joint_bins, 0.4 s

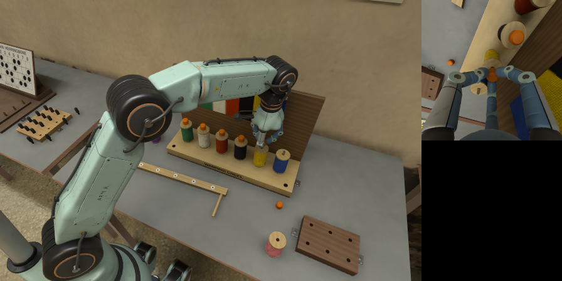R joints 35 28 68 7 76 -36, 469 -310 163, 0 2 -100, 100 0 0, 16, tips 0 -14 146, 14 8 146, -15 9 146. Torso joints 192. Base. Camera -60 -399 753, 59 31 -75, 43 -90 -4

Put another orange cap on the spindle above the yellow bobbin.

128 129 130 128 125 128 2 128 128 128 128 128 128 128 128 128 128 128 128 128
